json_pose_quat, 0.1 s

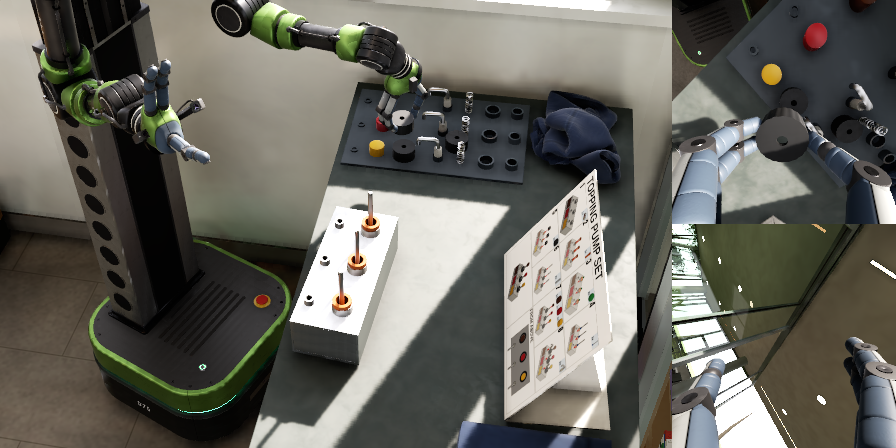R 491 -374 628, 68 -24 69, -65 24 72, 126, tips 0 -75 146, 12 74 147, -12 74 147. L 492 308 141, 0 1 -100, 38 93 1, 45, tips 0 31 145, 12 -32 146, -12 -32 147. Base. Camera 1338 -1191 1551, -40 58 -71, 84 55 -3
{"right": {"position": [0.491, -0.374, 0.628], "rotation": [0.754, 0.319, 0.226, 0.528], "gripper": 0.126, "thumb": [0.000, -0.075, 0.146], "index": [0.012, 0.074, 0.147], "middle": [-0.012, 0.074, 0.147]}, "left": {"position": [0.492, 0.308, 0.141], "rotation": [0.000, 0.192, 0.981, 0.004], "gripper": 0.045, "thumb": [0.000, 0.031, 0.145], "index": [0.012, -0.032, 0.146], "middle": [-0.012, -0.032, 0.147]}, "base": [0.000, 0.000, 0.000]}

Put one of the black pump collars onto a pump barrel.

{"left": {"position": [0.519, 0.243, 0.173], "rotation": [-0.001, 0.222, 0.975, -0.002], "gripper": 0.031, "thumb": [0.000, 0.014, 0.140], "index": [0.012, -0.018, 0.143], "middle": [-0.012, -0.017, 0.144]}}
